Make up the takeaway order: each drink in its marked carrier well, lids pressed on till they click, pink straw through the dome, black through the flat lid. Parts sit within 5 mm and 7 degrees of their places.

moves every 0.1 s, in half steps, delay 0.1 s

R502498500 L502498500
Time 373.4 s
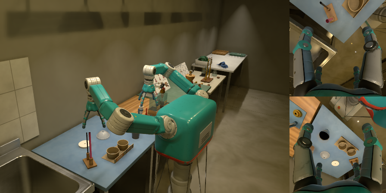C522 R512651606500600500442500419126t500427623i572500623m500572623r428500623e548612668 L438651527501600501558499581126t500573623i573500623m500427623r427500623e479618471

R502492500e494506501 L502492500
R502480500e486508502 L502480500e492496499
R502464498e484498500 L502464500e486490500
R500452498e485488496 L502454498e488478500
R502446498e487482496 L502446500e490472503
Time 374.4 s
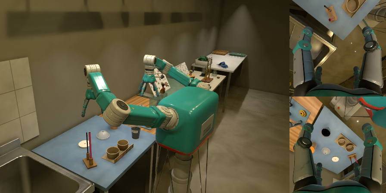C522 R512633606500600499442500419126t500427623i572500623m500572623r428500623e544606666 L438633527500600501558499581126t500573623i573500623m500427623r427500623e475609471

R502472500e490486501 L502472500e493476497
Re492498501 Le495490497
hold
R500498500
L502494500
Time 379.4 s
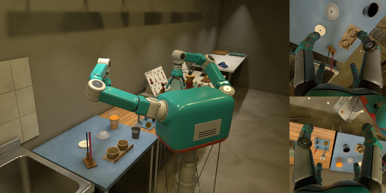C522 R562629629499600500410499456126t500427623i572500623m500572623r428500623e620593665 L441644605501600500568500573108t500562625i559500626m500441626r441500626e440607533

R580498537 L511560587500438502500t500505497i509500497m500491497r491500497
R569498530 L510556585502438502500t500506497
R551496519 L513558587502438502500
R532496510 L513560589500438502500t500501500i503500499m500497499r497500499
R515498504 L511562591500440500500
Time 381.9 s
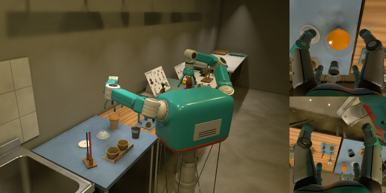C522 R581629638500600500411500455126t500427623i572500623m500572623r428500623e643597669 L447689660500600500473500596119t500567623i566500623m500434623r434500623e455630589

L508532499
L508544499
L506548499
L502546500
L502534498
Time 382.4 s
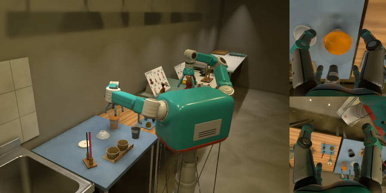C522 R581629638500600500411500455126t500427623i572500623m500572623r428500623e643597669 L448700661500600500473500596119t500567623i566500623m500434623r434500623e455635589

L502520498
hold
hold
hold
Lt500491500i491500500m500509500r509500500
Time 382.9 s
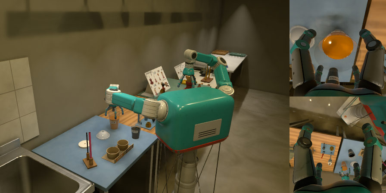C522 R581629638500600500411500455126t500427623i572500623m500572623r428500623e643597669 L448704660500600500473500596119t500567623i566500623m500434623r434500623e456638590

Lt500487500i488500500m500512500r512500500
Li488500500m500512500r512500500
Lt500494500i488500500m500512500r512500500
Lt500496500i488500500m500512500r512500500
Lt500496500i495500500m500505500r505500500
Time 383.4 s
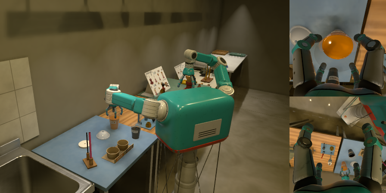C522 R581629638500600500411500455126t500427623i572500623m500572623r428500623e643597669 L448704660500600500473500596091t500553623i552500623m500449623r449500623e456638590

Lt500494500i501500500m500499500r499500500
Lt500503500i494500500m500506500r506500500
Lt500499501i488500500m500513500r512500500
Lt500495501i483500499m500518499r517500499
L501492496t500493500m500516499
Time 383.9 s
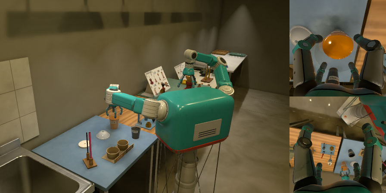C522 R581629637500600500411500455126t500427623i572500623m500572623r428500623e643597669 L448704660500600500473500596089t500553624i551500623m500451623r451500623e456638590

L501480494
L501466480
L504452461t500495500
R503496495 L507450436
Re502500500 L510456418e450460422
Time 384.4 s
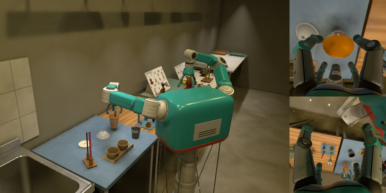C522 R581629638500600500411500455126t500427623i572500623m500572623r428500623e643597669 L449697654500600500473500596087t500552624i550500623m500452623r452500623e451634584

L513464405
L512470401
L512474399
L511478397
L511480397
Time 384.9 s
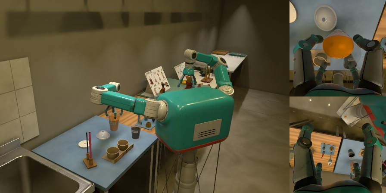C522 R581629638500600500411500455126t500427623i572500623m500572623r428500623e643597669 L452690628500600501473499596087t500552624i550500623m500452623r452500623e440625560

L511482397
L512486399
L511490397
L511490397
L511490397
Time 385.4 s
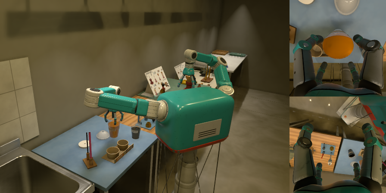C522 R581629638500600500411500455126t500427623i572500623m500572623r428500623e643597669 L456687600500600500473500596087t500552624i550500623m500452623r452500623e437619534

L511492397
L512492399
L511494407
L510498418
L507502438
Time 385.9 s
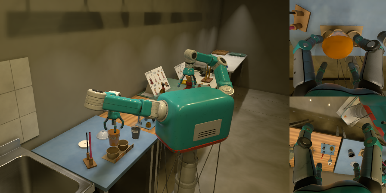C522 R581629637500600500411500455126t500427623i572500623m500572623r428500623e643597669 L459686573500600500473500596087t500552624i550500623m500452623r452500623e445610508

L504502459
L503500477
L503498492
hold
hold
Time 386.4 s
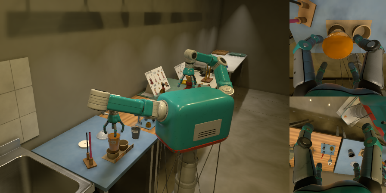C522 R581629637500600500411500455126t500427623i572500623m500572623r428500623e643597669 L460688565500600500473500596087t500552624i550500623m500452623r452500623e451607499

hold
hold
L498496500
hold
hold
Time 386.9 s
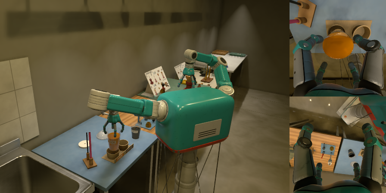C522 R581629637500600500411500455126t500427623i572500623m500572623r428500623e643597669 L460688566500600500473500596087t500552624i550500623m500452623r452500623e451607499

hold
L497506496
L495518495
L495532497
L498542498
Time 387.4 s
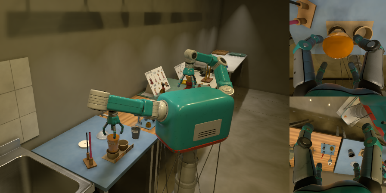C522 R581629637500600500411500455126t500427623i572500623m500572623r428500623e643597669 L459691565500600500473500596087t500552624i550500623m500452623r452500623e450607500

L500544498
L500540498
L500526498
L502514498
hold
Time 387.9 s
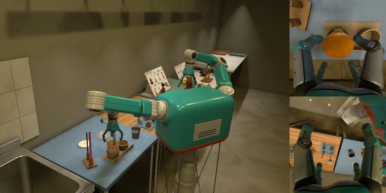C522 R581629637500600500411500455126t500427623i572500623m500572623r428500623e643597669 L458702565500600500473500596087t500552624i550500623m500452623r452500623e446611504

L502498500
hold
hold
L500496500
hold
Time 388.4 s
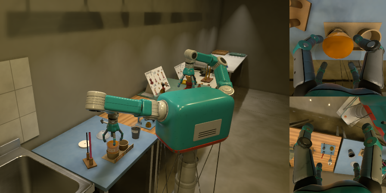C522 R582629637500600500411500455126t500427623i572500623m500572623r428500623e643597669 L458703565500600500473500596087t500552624i550500623m500452623r452500623e446611505

hold
hold
hold
hold
hold
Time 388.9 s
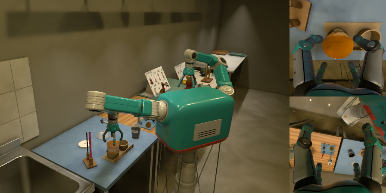C522 R582629637500600500411500455126t500427623i572500623m500572623r428500623e643597669 L458703565500600500473500596087t500552624i550500623m500452623r452500623e446611505

hold
Li486500499m501514499r513500499
Lt500498500i493500500m500507500r506500500
Lt500501500i501500500m500499500r499500500
Lt500502500i502500500m500498500r498500500
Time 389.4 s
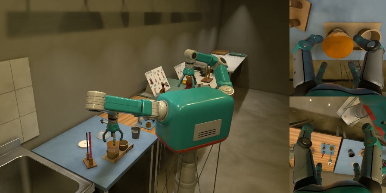C522 R582629637500600500411500455126t500427623i572500623m500572623r428500623e643597669 L458703565500600500473500596088t500552624i550500623m500451623r451500623e446611505

Lt500503500i503500500m500498500r498500500
Lt500504500i503500500m500497500r497500500
Lt500507500i508500500m500491500r490500500
Lt500505500r491500500
hold
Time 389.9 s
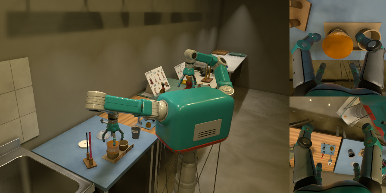C522 R582629637500600500411500455126t500427623i572500623m500572623r428500623e643597669 L458703565500600500473500596102t500559624i557500623m500444624r444500624e446611505

hold
hold
hold
hold
hold
